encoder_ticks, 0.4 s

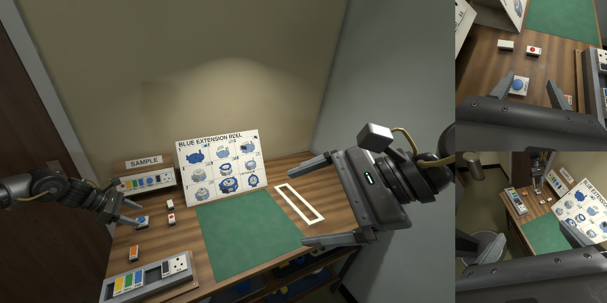R joints 104 44 -53 141 -67 16 -80, 378 -86 383, 21 73 -66, 91 10 40, 110. L joints 91 71 -107 93 -39 27 -123, 542 408 86, 30 -61 -73, -90 -44 0, 67. Torso joints 749. Base. Camera 141 13 611, 86 12 -49, 14 -99 0
3231,2548,1449,3652,1290,2232,1140,110,3085,2856,826,3109,1602,2351,644,67,749,0,0,2048

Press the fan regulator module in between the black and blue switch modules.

3231,2548,1450,3651,1290,2233,1139,110,3040,2816,819,3030,1641,2374,616,67,749,0,0,2048
